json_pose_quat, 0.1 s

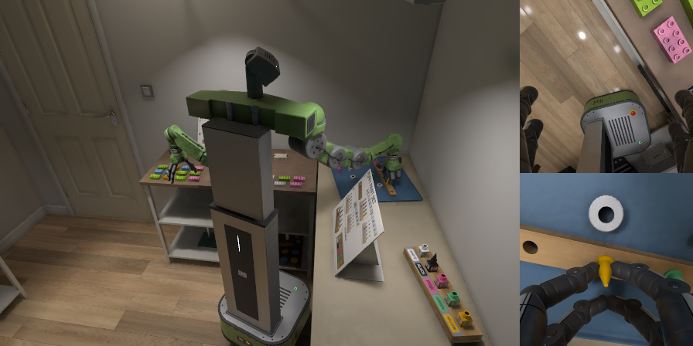R 648 -468 37, 10 -10 -99, 71 70 0, 7, tips 18 -12 145, 18 11 146, -18 6 143, -18 -4 143. L 78 544 121, 0 0 -100, 96 -30 0, 126, tips 18 74 147, 18 -74 147, -18 -74 147, -18 74 147. Base. Camera -964 -636 1061, 71 45 -54, 51 -86 -5
{"right": {"position": [0.648, -0.468, 0.037], "rotation": [0.064, 0.387, 0.920, -0.026], "gripper": 0.007, "thumb": [0.018, -0.012, 0.145], "index": [0.018, 0.011, 0.146], "middle": [-0.018, 0.006, 0.143], "ring": [-0.018, -0.004, 0.143]}, "left": {"position": [0.078, 0.544, 0.121], "rotation": [0.001, -0.805, -0.593, -0.001], "gripper": 0.126, "thumb": [0.018, 0.074, 0.147], "index": [0.018, -0.074, 0.147], "middle": [-0.018, -0.074, 0.147], "ring": [-0.018, 0.074, 0.147]}, "base": [0.000, 0.000, 0.000]}

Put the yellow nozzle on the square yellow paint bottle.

{"right": {"position": [0.649, -0.469, 0.056], "rotation": [0.067, 0.390, 0.918, -0.029], "gripper": 0.000, "thumb": [0.018, 0.006, 0.136], "index": [0.018, -0.017, 0.131], "middle": [-0.018, -0.014, 0.132], "ring": [-0.018, 0.017, 0.131]}, "left": {"position": [0.077, 0.544, 0.121]}}
